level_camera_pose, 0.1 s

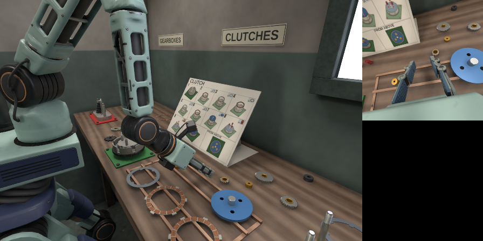R 67 367 538, 58 69 44, 61 0 -79, 48. Base. Camera 417, 0 35 94, 100 0 0
R517592384558569544561500421048 B500500500

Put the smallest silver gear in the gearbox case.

R521592381556569546563500423048
